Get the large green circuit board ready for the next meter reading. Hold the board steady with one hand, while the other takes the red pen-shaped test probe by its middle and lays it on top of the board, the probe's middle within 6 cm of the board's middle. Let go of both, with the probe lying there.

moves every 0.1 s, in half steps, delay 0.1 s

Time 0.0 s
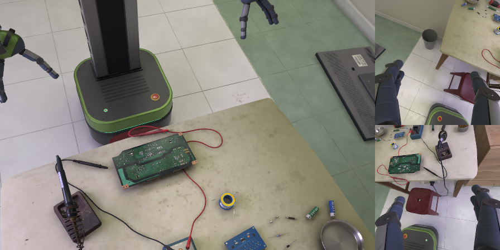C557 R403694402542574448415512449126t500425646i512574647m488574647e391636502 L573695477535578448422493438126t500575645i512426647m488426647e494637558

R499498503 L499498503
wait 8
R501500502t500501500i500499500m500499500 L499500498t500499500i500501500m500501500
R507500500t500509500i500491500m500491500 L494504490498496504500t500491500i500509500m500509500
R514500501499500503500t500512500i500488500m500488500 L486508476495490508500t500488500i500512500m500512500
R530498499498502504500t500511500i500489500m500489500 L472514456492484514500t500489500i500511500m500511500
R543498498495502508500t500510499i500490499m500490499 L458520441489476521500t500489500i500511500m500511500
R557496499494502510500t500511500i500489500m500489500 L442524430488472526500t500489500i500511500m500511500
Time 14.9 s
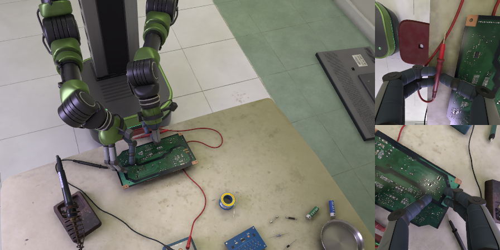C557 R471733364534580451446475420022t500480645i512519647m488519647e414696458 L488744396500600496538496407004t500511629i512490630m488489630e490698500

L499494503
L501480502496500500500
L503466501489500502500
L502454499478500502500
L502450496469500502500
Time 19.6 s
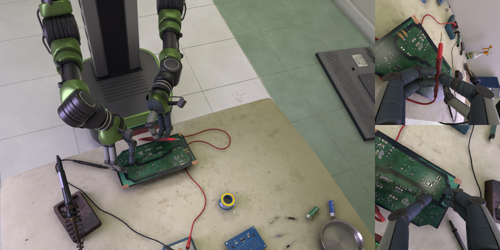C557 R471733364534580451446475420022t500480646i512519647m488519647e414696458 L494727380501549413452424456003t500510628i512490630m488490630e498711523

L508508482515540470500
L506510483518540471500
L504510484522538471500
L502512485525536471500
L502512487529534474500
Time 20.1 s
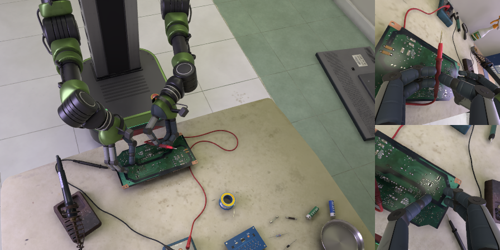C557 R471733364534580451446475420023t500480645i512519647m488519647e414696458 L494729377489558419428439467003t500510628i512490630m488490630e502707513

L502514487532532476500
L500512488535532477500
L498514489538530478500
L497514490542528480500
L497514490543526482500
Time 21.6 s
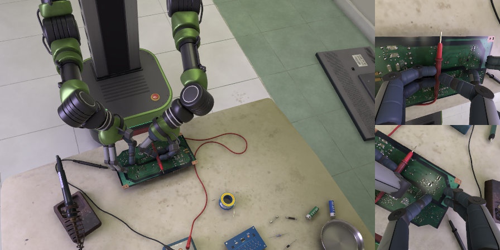C557 R471733364534580451446475420022t500480646i512519647m488519647e414696458 L493737373483594472406476477003t500510628i512490630m488490630e508672477

hold
hold
hold
Lt500499499i500501499m500501499
Rt500490502 L502498503t500499500i500500499m500500499
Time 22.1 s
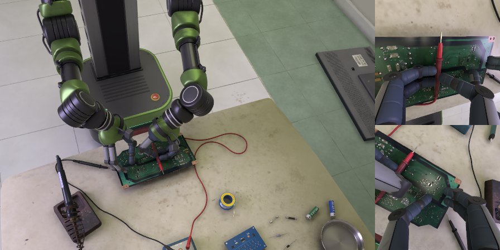C557 R471733364534580451446475420022t500480646i512519647m488519647e414696458 L493737373483595472406476476003t500510628i512490630m488491631e508672476

Lt500501500i500498500m500498500
Lt500503500i500497500m500497500
Lt500504500i500496500m500496500
Lt500506500i500495500m500494500
hold
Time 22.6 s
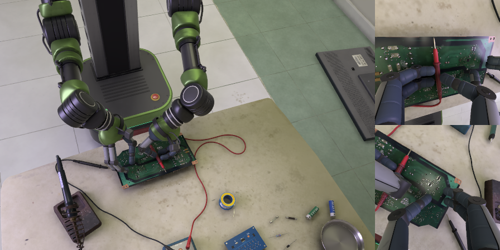C557 R471733364534580451446475420023t500480645i512519647m488519647e414696458 L493737373483595472406476476009t500513629i512487630m488488630e508672477

hold
Lt500502501
Lm500499501
L499498503t500504501i500496501m500495501
L500492504i500496500m500494500
L501480506m500494500
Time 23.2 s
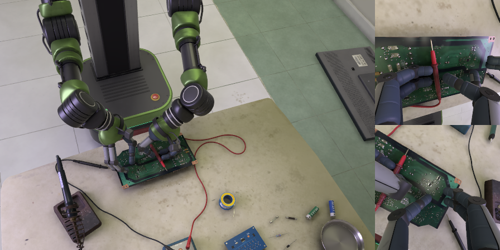C557 R471733364534580451446475420023t500480645i512519647m488519647e414696458 L493737373483595472406476476017t500518629i512483630m488483631e508672477

L504464511m500497500
R499506505 L509444520497500499500t500507500i500493500m500494500
R498492508 L517420532494498497500t500515504i500485504m500487504
R495468512501502502500t500483502i500507500m500507500 L525406550486496492500t500522514i500478515m500479515
R493434520502506499500t500473500i500516500m500516500 L535402570478492487500t500520515i500483514m500484514
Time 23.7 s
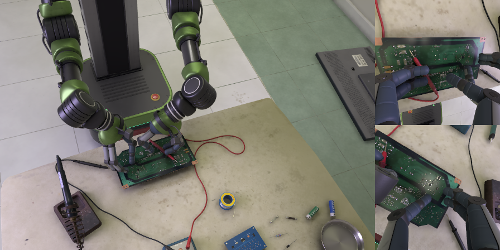C557 R471733364534581452446475420024t500478646i512519647m488519647e414696458 L494730375484594471406476477034t500526631i512475631m488474631e508679481

R488404530504514495500t500473498i500523500m500523500 L540410590469490483500
R482392543507526491500t500486498i500521500m500521500 L543422605465488481500i500495504m500495504
R474398557509536488500t500497499 L544436609465488481500
R468414568511540484500 L540448607469488483500
R464428573511540484500t500503500 L533462592476490486500
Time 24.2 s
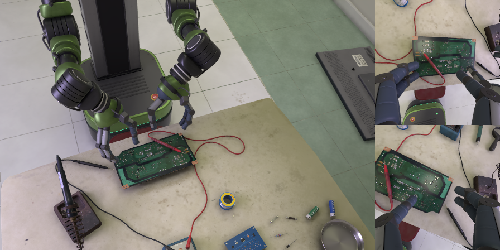C557 R468718370531581451436479426075t500450646i512543647m488543647e413699461 L502713390496588453405482474074t500546645i512456646m488455646e507698500

R461442576512538486500 L527474573482494490500
R464454573509532488500 L519484547
R471468561507524491500 L509492527
R480480544 L504496511
R489488525
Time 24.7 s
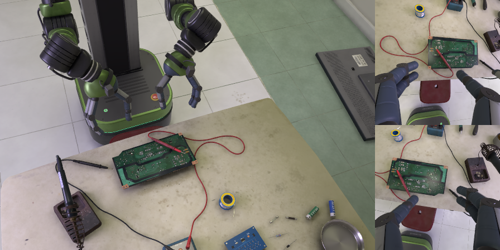C557 R461706384527582449419491443075t500453646i512545647m488545647e409705471 L507707403503582443405485473074t500546645i512455646m488454647e506707514

R495494512502502499500
hold
hold
L499498503
hold
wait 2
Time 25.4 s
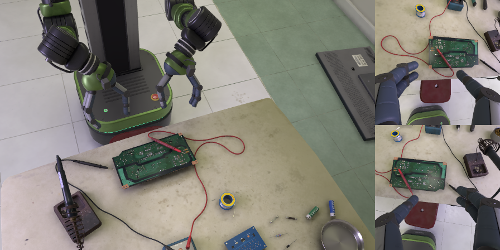C557 R460705386526582449417492445075t500453646i512545647m488545647e408707473 L508707404503582443405485473074t500546645i512455646m488454647e506707514

L499498503
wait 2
R504504491498498501500t500507500i500493500m500493500 L498502497501496502500t500493492i500508491m500508492
R509508481497494502500t500512500i500489500m500489500 L495506491504492502500t500488485i500512485m500512486
R519516461496486505500t500512500i500489500m500489500 L491512480506486506500t500487485i500512485m500513485
R525524448493478509500t500512500i500488500m500488500 L486516473511480510500t500489490i500511491m500511490
R529532439493470511500t500512500i500488500m500488500 L486522469513474513500t500489496i500511497m500510496
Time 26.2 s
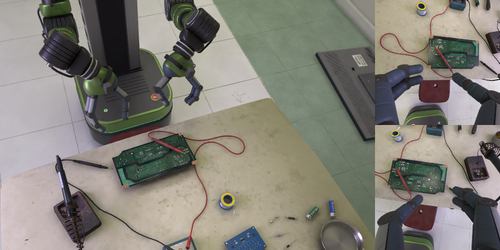C557 R462706383527582449419490442055t500464646i512536647m488536647e409706471 L507709402505583445407484468049t500534632i512468632m488468633e506706513

R530538436489464513500t500512500i500487500m500487500 L485524467514470515500t500490499i500510499m500510499
R529546439489462513500t500503499i500498499m500498499 L486526469511468514500t500494500i500505500m500505500
R528554442489462513500t500505499i500495499m500495499 L484526470509466515500
R526568445491466512500t500504500i500496500m500496500 L485526471507464517500t500497498i500502499m500502499
R524580451492474510500t500504500i500495500m500495500 L486528473507462517500t500498500i500502500m500502500
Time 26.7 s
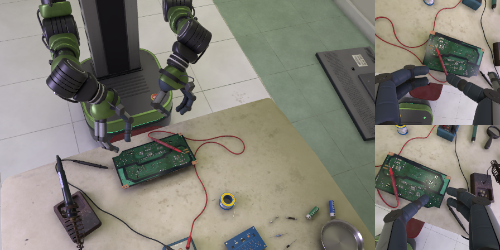C557 R468715370532581451437480425033t500475645i512525646m488525646e413699462 L504714396506588453417478448029t500524630i512477631m488477631e504704509

R518582464494482506500t500504500i500495500m500495500 L486532473507462517500t500498499i500502499m500502499
R512574477i500498499m500498499 L489534474506464515500t500496499i500503499m500503499
R506560490i500498500m500498500 L489536474505464516500t500500501i500501500m500501500
R502546499498500501500t500502499i500498499m500498499 L488538477505466516500t500500501
R499532503t500499500i500501500m500501500 L491540480505468516500
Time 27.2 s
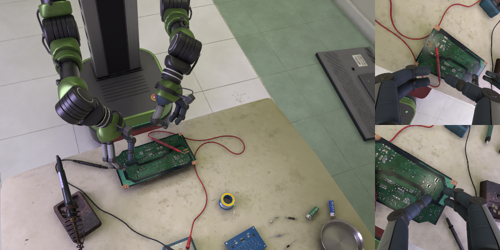C557 R471730364534581452445475420023t500480645i512520646m488520646e414695457 L502721390507591460436473428023t500520629i512480630m488480630e502703507

R499522503t500503500i500498500m500498500 L492542482505474513500t500501500
R499516503t500505499i500496499m500496499 L494538485507482508500
R499510503 L496530489508490505500
Rt500498501i500501501m500501501 L497520495
Rt500495502i500503501m500503501
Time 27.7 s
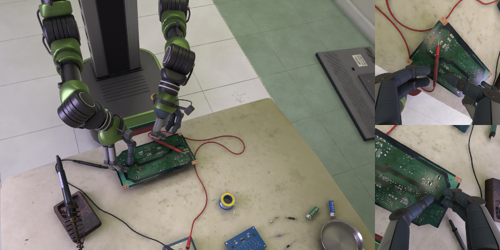C557 R471734364534581452445475420014t500485644i512516645m488516645e414696458 L500728387506593465449473419025t500522630i512480630m488480630e500702505

Rt500493502
Rt500493502m500503501
Rt500492502
Rt500492503m500501500
Rt500491503
Rt500491503m500499500 L502506496504500500500t500497499i500501500m500501500
Rt500491503 L504516491512500500500t500498500i500502500m500502500
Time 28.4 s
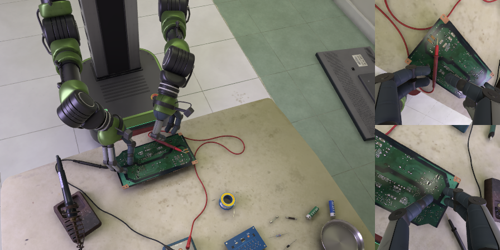C557 R470734364534581451445475420020t500482645i512519646m488520647e414696458 L500729386506594466449473418025t500522629i512480630m488480630e500701504

Rt500491503 L504530486522500501500t500498499i500501500m500501500
Rt500490503 L504542486528502500500t500501500
L504544491526502501500t500500501i500501500m500501500
L503540494519502500500
Rt500490502 L503532498t500499500
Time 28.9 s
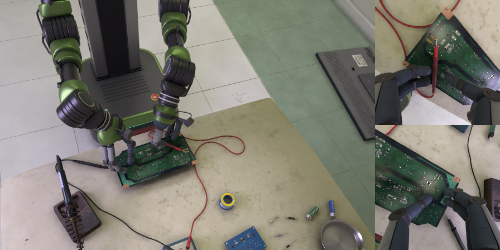C557 R470733364534581451445475420021t500481645i512519646m488519647e414696458 L500735384506597478448484416022t500520629i512481630m488481630e501696497

L503522498504500500500
Rt500490502 L502516499
Rt500490502
L500504500
Lt500501501
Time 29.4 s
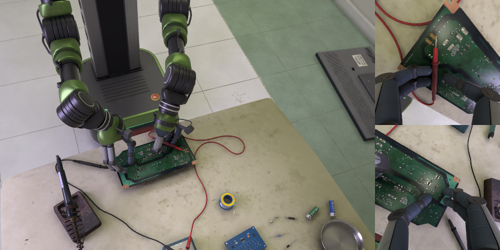C557 R470733364534581451445475420023t500479645i512519646m488519647e414696458 L501740384506598482448488415020t500519629i512482630m488482630e501694495

hold
Lt500496501i500504501m500504501
Rt500492502
Li500505500m500505500
Lt500496501i500505500m500505500
Rt500493502 Lt500496501i500505500m500505500
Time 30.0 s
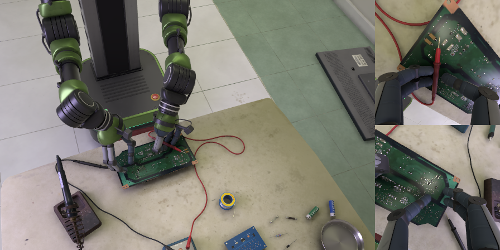C557 R470733364534581451445475420023t500479646i512519646m488519647e414696458 L501740383506598482448488415012t500515629i512486631m488486631e501694494

Lt500496500i500505500m500505500
Lt500495500i500505500m500505500
Lt500499499i500501499m500501499
Lt500498498i500502498m500502498
L502506503t500497498i500503498
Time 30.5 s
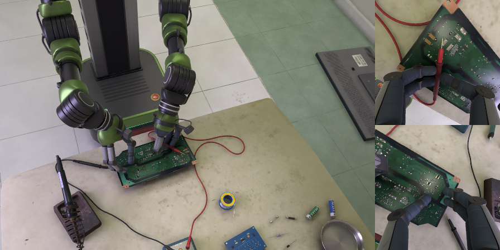C557 R470733364534581451445475420023t500479646i512519646m488519647e414696458 L501739383506598482448487415005t500512630i512490631m488490631e501694494

Rt500494502 L502502503t500496498i500503498
L502498503
L502488503497500499500i500502499
L501476502493500500500
L500466500487500498500
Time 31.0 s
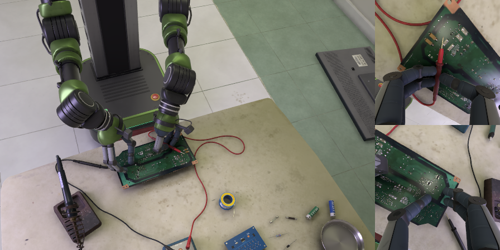C557 R470733364534581452445475420022t500479646i512519646m488519647e414696458 L501739384506598482448488415004t500511628i512490630m488490630e501694495

L500462500486500499500i500503499m500503499
L500470500487500501500t500498499
Rt500494502 L501480502491500501500
hold
hold
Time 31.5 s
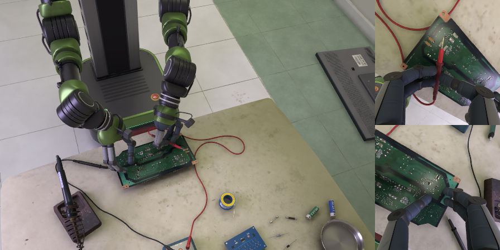C557 R470733364534581452445475420022t500479646i512519646m488519647e414696458 L501733383506596474448481417003t500511628i512491630m488490630e501697498

hold
hold
hold
L500500500
Rt500495502
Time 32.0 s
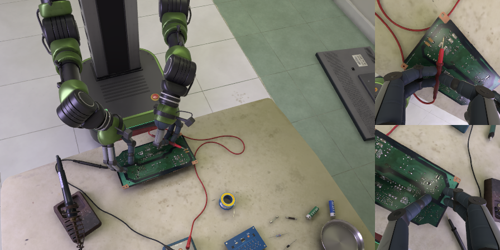C557 R470733364534581452445475420022t500480646i512519646m488519647e414696458 L501733383506596474448480417003t500511628i512491630m488490630e501697498

hold
L500500500
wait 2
L494498497498502501500
L485498490499508503500
L471496482497518506500
L458496476496526509500
L448502471495532512500
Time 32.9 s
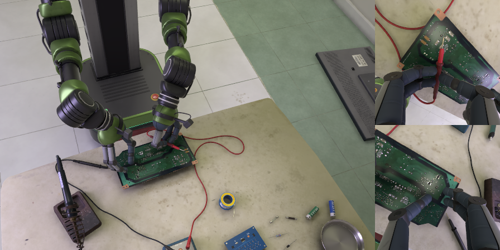C557 R470733364534581452445475420022t500480646i512519646m488519647e414696458 L498733381503596473444479420003t500511628i512491630m488490630e501695496

L444508468495532512500
L452518470496524509500
L463524477497514506500
Rt500494501 L477524485
L486522492
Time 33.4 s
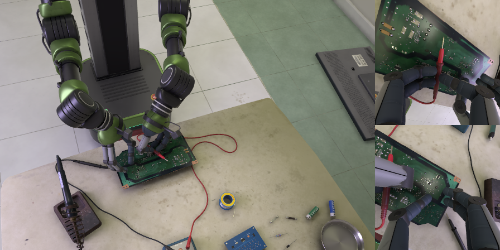C557 R470733364534581452445475420022t500480646i512519646m488519647e414696458 L489736376493595471433473430003t500511628i512491630m488490630e500691491

L495514496
L497508499
L500504500
hold
hold
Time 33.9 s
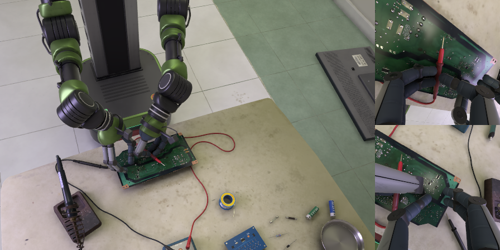C557 R470733364534581452445475420022t500480645i512519646m488519647e414696458 L488738375492595470433473431003t500511628i512491630m488490630e500690490

hold
Lt500499500i500502499m500502499
Li500501500m500501500
Rt500495502 Lt500501500i500499500m500499500
Lt500502500i500497500m500498500
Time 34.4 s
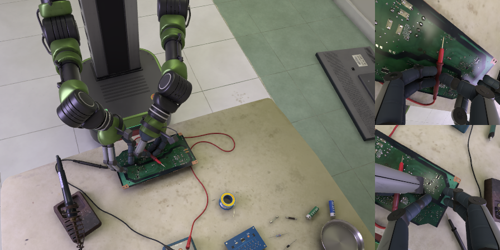C557 R470733364534581452445475420022t500480645i512519646m488519647e414696458 L488739375492595470433473431003t500511629i512491631m488490630e500690490

Lt500504500i500496500m500496500
Lt500505500i500495500m500495500
Li500493500m500494500
Li500493500m500494500
hold
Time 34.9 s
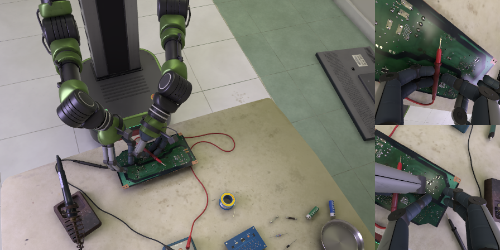C557 R471733364534581452445475420022t500480645i512519646m488519647e414696458 L488739375492595470433473431014t500516629i512485630m488485630e500690490

Lt500501501i500496501m500496501
Lt500504501i500493501m500494501
L501494502m500494501
L500486504i500494501m500494501
L502472508t500502500
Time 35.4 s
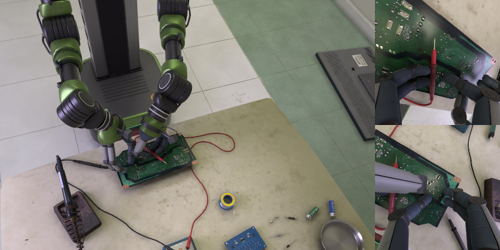C557 R471733364534581452445475420022t500480645i512519646m488519647e414696458 L488738375492595471433473431025t500520630i512478630m488478630e500690490

R499506503 L506452515t500505499i500496500m500496500
R499492505 L515428526495500499500t500513501i500490501m500490501
R498474508t500490502i500504500m500504500 L524410541491498496500t500521512i500483512m500483512
R496442516502504499500t500481501i500512500m500513500 L532404562481496495500t500521515i500485514m500485514
R491410524502510496500t500476499i500520500m500521500 L542404582474496492500t500514513
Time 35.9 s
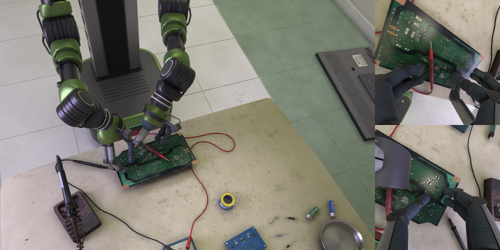C557 R470731365533581452445475420034t500471647i512523647m488522647e414696458 L491725380494594466433471431061t500539639i512461640m488462640e501695496

R484394540505522492500t500481498i500523500m500523500 L546416598467494492500t500507506i500494506m500493506
R477396551507532489500t500489499 L550428608466494490500i500496503
R470410564511538487500t500497499 L546446605469494491500
R466424571511542484500 L541458597474496492500
R463438575512540486500 L531470577481496495500
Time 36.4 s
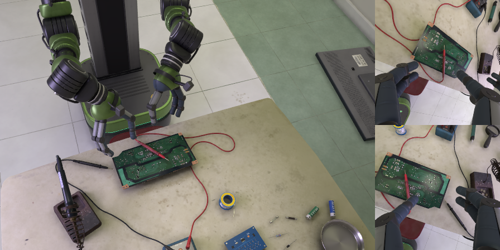C557 R466713373530581450431482430074t500453646i512544647m488544647e412699462 L499712397500586449434462436074t500546645i512455646m488455646e502706512

R463448575511536487500 L522480557488498495500
R467462566508526490500m500501500 L513488534
R475474552505516492500
R484484532502508496500
hold
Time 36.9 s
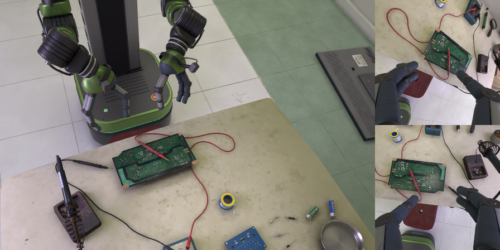C557 R460705385526582449417492445075t500454645i512545647m488545647e409706471 L503709405503582443433459438075t500547645i512455646m488455646e502711523

hold
hold
hold
hold
hold
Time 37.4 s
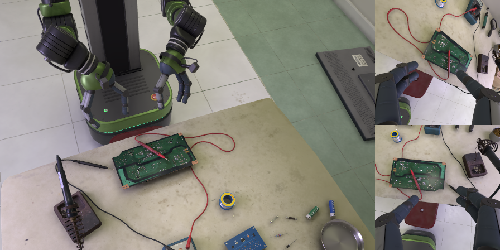C557 R459704386526582449417492445075t500454645i512545647m488545647e408706473 L503709405503582443433459438075t500547645i512455646m488455646e502711523

L499498503
hold
hold
hold
hold
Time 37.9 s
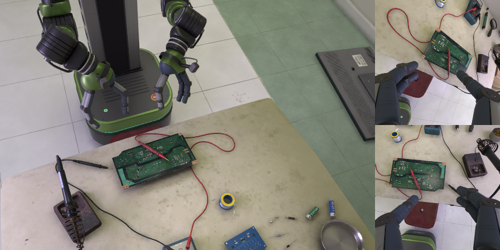C557 R459704386526582449417492445075t500454645i512545647m488545647e408706473 L503709405503582443433459438075t500547645i512455646m488455646e502711523

done
